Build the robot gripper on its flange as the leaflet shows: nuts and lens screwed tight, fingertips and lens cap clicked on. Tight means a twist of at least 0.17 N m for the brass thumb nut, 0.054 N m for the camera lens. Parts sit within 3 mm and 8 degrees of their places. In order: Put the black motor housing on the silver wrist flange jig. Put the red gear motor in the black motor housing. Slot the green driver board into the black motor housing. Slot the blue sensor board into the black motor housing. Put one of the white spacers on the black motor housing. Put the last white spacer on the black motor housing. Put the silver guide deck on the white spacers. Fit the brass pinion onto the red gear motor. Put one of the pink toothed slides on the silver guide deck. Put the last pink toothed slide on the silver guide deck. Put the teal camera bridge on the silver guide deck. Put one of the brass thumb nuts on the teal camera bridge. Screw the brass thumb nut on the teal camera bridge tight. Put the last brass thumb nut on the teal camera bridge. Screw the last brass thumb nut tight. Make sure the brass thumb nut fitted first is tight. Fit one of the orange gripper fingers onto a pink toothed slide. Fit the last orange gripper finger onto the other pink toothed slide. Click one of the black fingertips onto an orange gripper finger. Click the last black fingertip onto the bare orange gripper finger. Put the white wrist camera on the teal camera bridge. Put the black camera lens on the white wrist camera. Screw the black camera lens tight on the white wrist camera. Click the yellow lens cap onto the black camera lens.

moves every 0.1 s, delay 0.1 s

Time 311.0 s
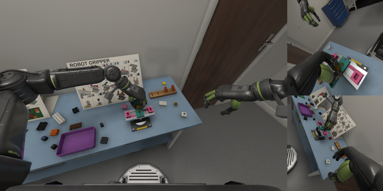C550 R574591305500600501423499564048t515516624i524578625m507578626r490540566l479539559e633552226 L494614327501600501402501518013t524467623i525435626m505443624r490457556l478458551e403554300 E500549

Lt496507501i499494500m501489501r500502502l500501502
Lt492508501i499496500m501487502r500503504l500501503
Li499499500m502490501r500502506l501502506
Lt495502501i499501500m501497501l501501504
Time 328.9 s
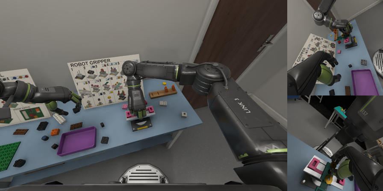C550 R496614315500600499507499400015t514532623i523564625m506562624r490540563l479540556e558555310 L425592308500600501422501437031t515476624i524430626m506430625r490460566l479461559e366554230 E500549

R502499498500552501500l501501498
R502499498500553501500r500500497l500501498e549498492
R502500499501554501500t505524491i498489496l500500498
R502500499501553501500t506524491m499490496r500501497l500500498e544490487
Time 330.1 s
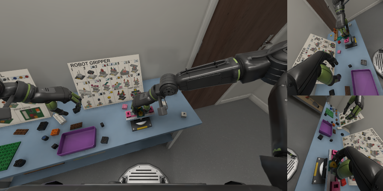C550 R496614314500600501402500522015t515532624i523564625m505561624r490543556l478542551e588533300 L424592308500600501422501437031t515476624i524430626m506430625r490460566l479461559e365554231 E500549

R500500499500524501500e507523502
R500499500500524501500e509533503
R500500500500531500500e503538505
R500500500501541500500
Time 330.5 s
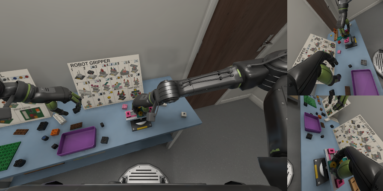C550 R496614314500600500418500557015t515532624i523563625m505561624r490543556l478542551e590544301 L424592308500600501422501437031t515476624i524430626m506430625r490460566l479461559e365554230 E500549

R500499500501550500500
R499499500501553501500
R499499500501553501500e450511517
R499499500501554500500e444505515 Le501498500
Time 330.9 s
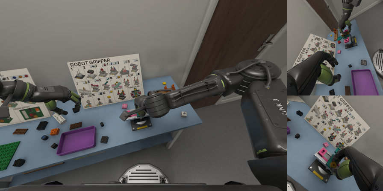C550 R496615314499600500479500598015t514532624i523563625m505561624r490543556l478542551e576552307 L424592308500600501422501437031t515476624i524430626m506430625r490460566l479461559e365554231 E500549

R499499500501555500500e442497510
R499499500500554500500e442483504
R499498500500550499500t505523492i499489497e450473500
R500498500500545499500e461486498
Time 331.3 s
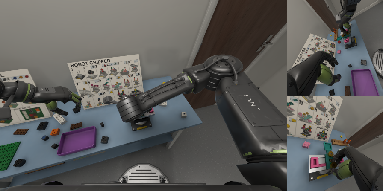C550 R496615314500600500554500584015t513532624i523563625m505562624r490543556l478542551e554546310 L424592308500600501422501437031t515476624i524430626m506430625r490460566l479461559e365554231 E500549

R500498500500533500500e478506499
R501498500500516500500t507521492
R501499500t507519493i498490496m501492496
Rt507518494i498491497m501493497
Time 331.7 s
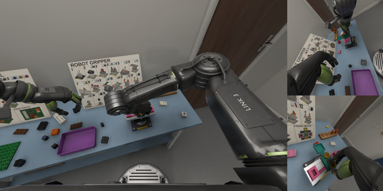C550 R496615314500600501577499564015t513532624i524563625m506562624r490543556l478542551e549547310 L425592308500600501422501437031t515476624i524430626m506430625r490460566l479461559e365554231 E500549

Rt506517494
R500498500500490499500t503510498i499495499m500496499
R500498500500470499500t500501500i500499500m499499500e512477499
R500498501499453500500t499498500i500501500m499502500
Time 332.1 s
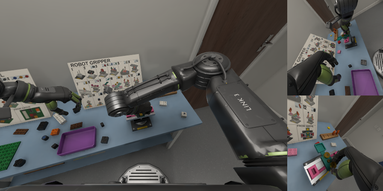C550 R496615314501600501562498578017t513531624i523564625m506563625r490543556l478542551e551544310 L424592308500600501422501437031t515476624i524430626m506430625r490460566l479461559e366554231 E500549

R501498501499447499500t500497500i500504500m500504500
R501498500500447499500t500497500i500505500m500504500
R502498499500446499500i500503500
R503498499500447499500t499499499m500501500e552491489
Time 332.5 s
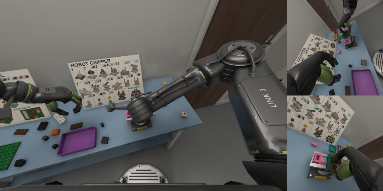C550 R496615314500600501487499599026t513526624i523568625m506567625r490543556l478542551e569538307 L425592308500600501422501437031t515476624i524430626m506430625r490460566l479461559e366554230 E500549

R503498500500447499500
R503499500500448500500e541489484
R502500500499451500500
R501500500499456500500e508474489
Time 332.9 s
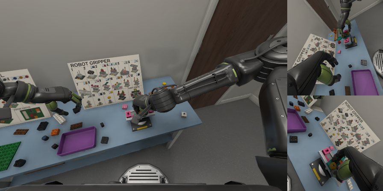C550 R496615314500600500422500563026t513526623i523568625m506567625r490543556l478542551e585532301 L424592308500600501422501437031t515476624i524430626m506430625r490460566l479461559e365554230 E500549

R500499500500468500500t501499500r500498504l500499502
R500498500500480501500t502499501i500501500m500501500l500498505
R501499500500485500500r500498507l500499504
R502499500500486500500m501501501r500500504e487483497
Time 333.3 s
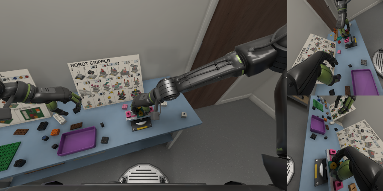C550 R496615314500600501404500530028t514525624i523568625m506568625r490541560l478540555e581522299 L424592308500600501422501437031t515476624i524430626m506430625r490460566l479461559e365554230 E500549

R502499500500487500500r500500502l500500502
R501499500500487500500m500501500r500500502
R501500499499486500500
R502500499499480500500r500500502l501500502e524551507
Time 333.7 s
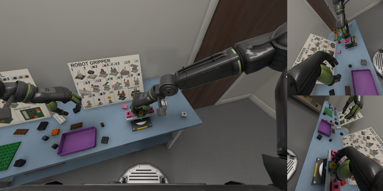C550 R496615315499600500401499510029t515525624i523569625m506569625r490541564l478540557e584527300 L424592308500600501422501437031t515476624i524430626m506430625r490460566l479461559e366554231 E500549

R502500499500471500500r500500502e521565507
R502500498500465500500e508563507
R502500499500459500500r500499501l500499501
R501499499500452499500
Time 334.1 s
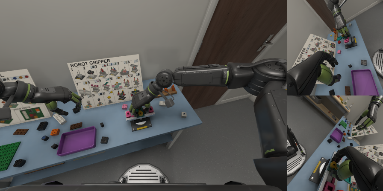C550 R496615314499600500408499461029t515525624i523569625m506569625r490541566l479540559e587552303 L424592308500600501422501437031t515476624i524430626m506430625r490460566l479461559e365554230 E500549

R500499499500448499500e461515514
R499499499500446500500
R500499499500446500500e449502512
R501498499500447499500
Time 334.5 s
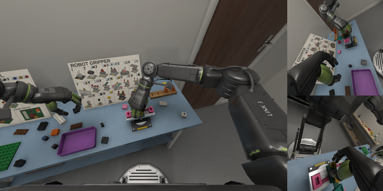C550 R496615314498600499454498411029t515525624i523569625m506569625r490540566l478539559e575557307 L424592308500600501422501437031t515476624i524430626m506430625r490460566l479461559e365554230 E500549

R501498499501450498500e452490505
R500499499501457499500
R501499500501471499500
R501499500500488499500
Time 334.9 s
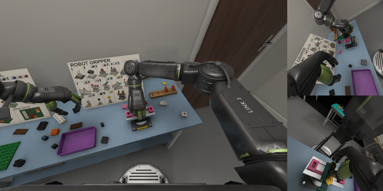C550 R496614314499600498523499403029t515525624i523569625m506569625r490540566l478539559e554554310 L425592308500600501422501437031t515476624i524430626m506430625r490460566l479461559e366554230 E500549

hold
R502500499
R501500499501500500500t500502500
Rt500505500i501496500m500496500
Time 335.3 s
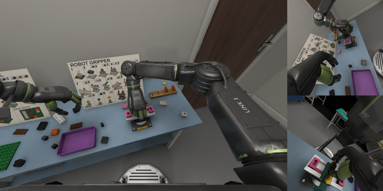C550 R496614315500600498525499403028t515525624i523569625m506569625r490540566l478539559e553554310 L425592308500600501422501437031t515476624i524430626m506430625r490460566l479461559e365554230 E500549

R501499498
Rt500505500i500495500m500496500
Rt500501500i500496500m500496500
Rt501504499i499499500m500499500
